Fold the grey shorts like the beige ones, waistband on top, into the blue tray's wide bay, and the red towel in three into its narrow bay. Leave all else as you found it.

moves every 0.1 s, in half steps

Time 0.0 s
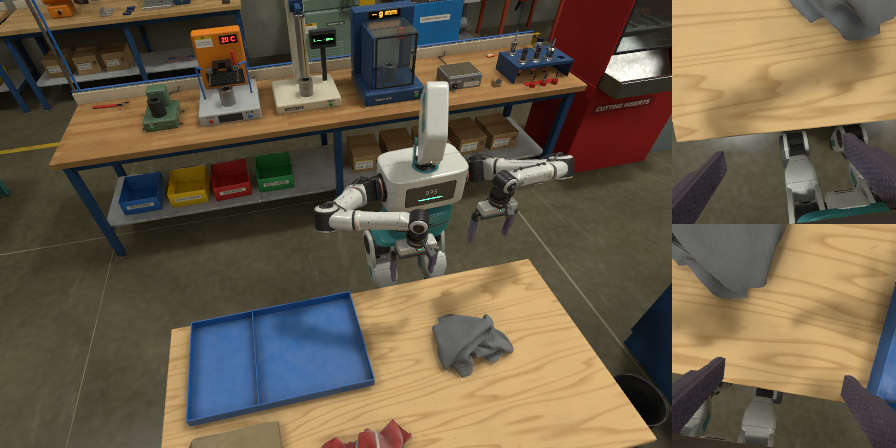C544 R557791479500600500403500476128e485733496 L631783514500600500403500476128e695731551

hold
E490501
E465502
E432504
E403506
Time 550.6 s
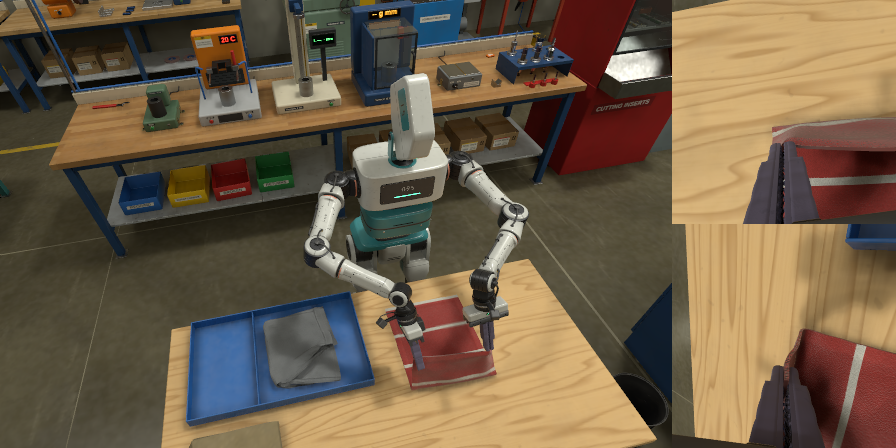C544 R557817405525585454486550585003e476748472 L613811418519593469404512475003e642746502

R495514523497498495500 L496516530512500490500e485500493
R495514525497500495500 L494516529512500490500
R495514525497500495500 L494516529512500490500
R495514523497500497500 L496518530512500490500
R495514523497500497500 L496518530512498492500
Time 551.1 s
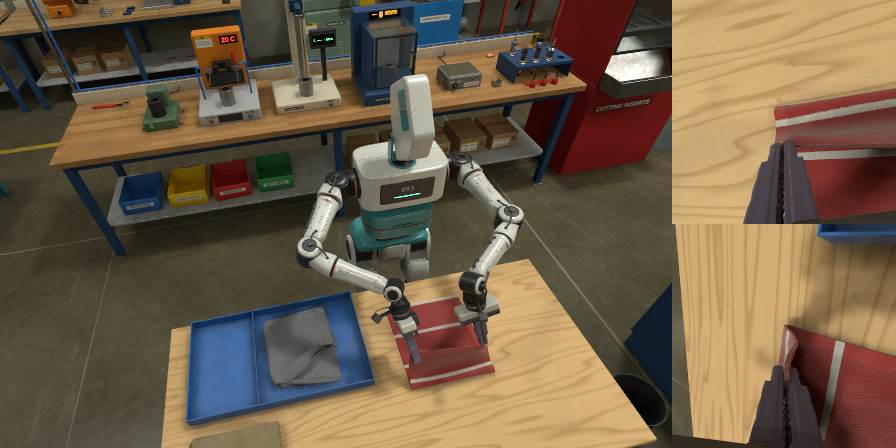C544 R555821412528583452487553584003e469751474 L612816426528594480405523477003e638746500

R495516523497500497500 L494520529512498492500
R495516523497500497500 L496520528510498492500
R495516522497500497500 L496520528510498492500
R495516522497500497500 L496520530510498492500
R495518523497500495500 L496520528512496492500
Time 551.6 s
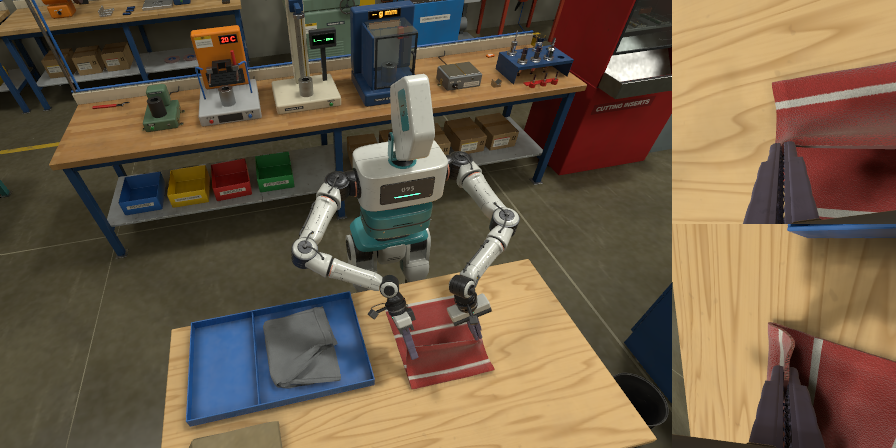C544 R554825419531581449489556582003e465754476 L610822434535593490408532478003e634749499

R493518523497500495500 L494520527512496492500
R493518521497500497500 L494522527510498490500
R495518522497498497500e491506506 L497522526510498492500
Re493504505 L499512516
R497502503 L501504506502500498500
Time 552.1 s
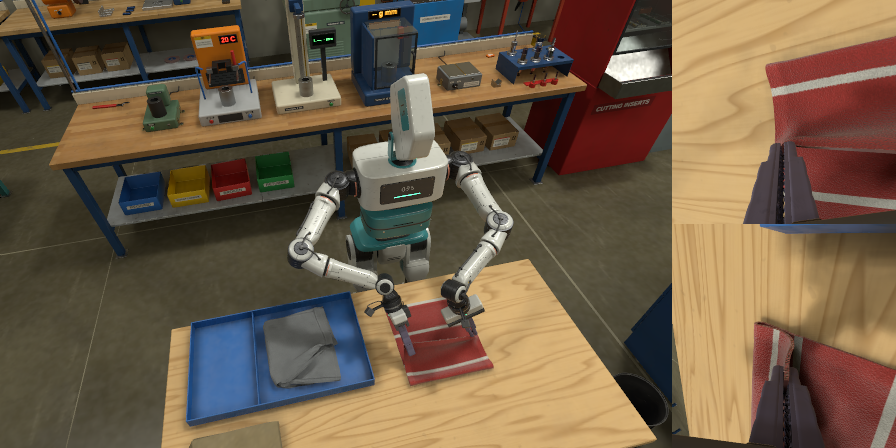C544 R553829423533579448490558581003e461757478 L609826440540592498410539479003e630752498

L502502500500500498500
hold
hold
R499504504498502500500 L500504510502500500500
R498510510496502499500 L500510518
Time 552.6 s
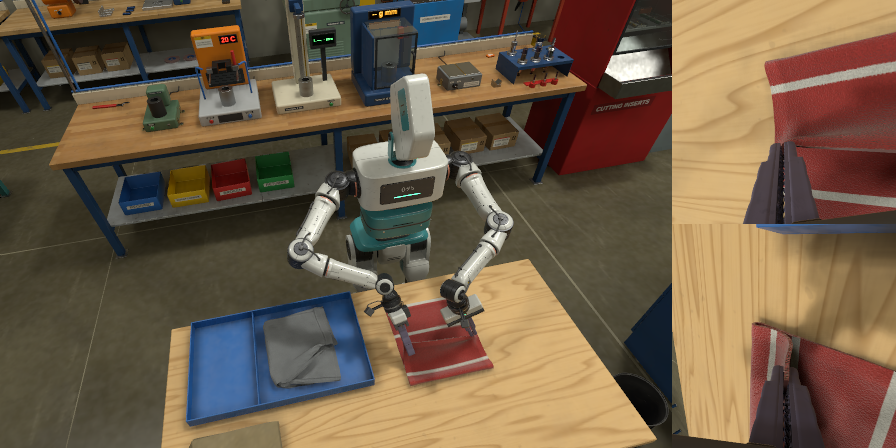C544 R553830424533578447490558581003e461758479 L609827441540592498410539479003e630752498

R497512514494502501500 L500514520502498498500
R495512513 L498514518504498499500
R495512513496500499500 L497514516504498499500
R496512511496500499500 L499514516504498499500
R496512511496502499500 L499516516
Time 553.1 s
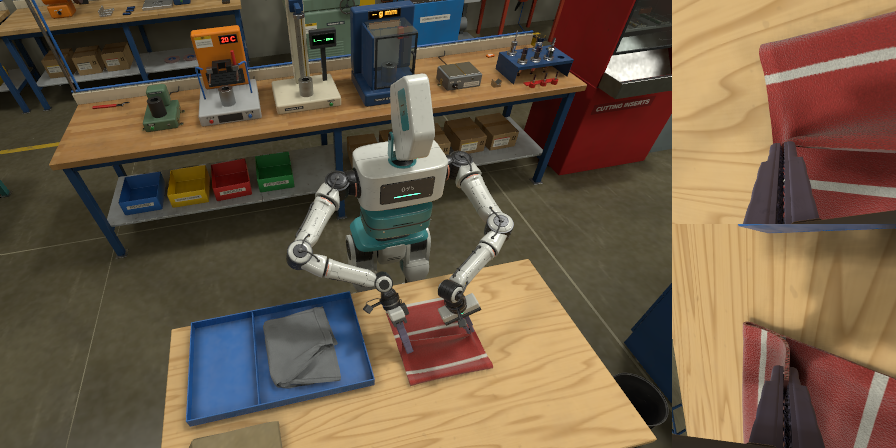C544 R552833428533576444491561578003e459761480 L608831446541591502411540479003e631754499

R496512511496502501500 L499516514502500498500
R496512511496500499500 L498518512504500499500
R496512511 L496520509
R496512511498500500500 L496520507502498498500e494504501
R498510510496500499500 L498518508502498500500
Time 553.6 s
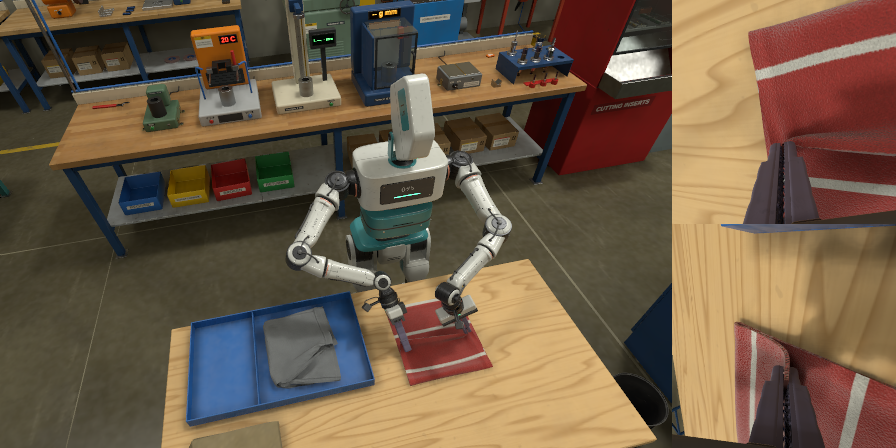C544 R551837431533575442491563577003e458764481 L607836449541591504411541480003e630757499

R499506506 L499512504502500500500
R500502502
hold
hold
R498498500500500500510 L502500500500500500505
R498498500500500500506 L502500500500500500507
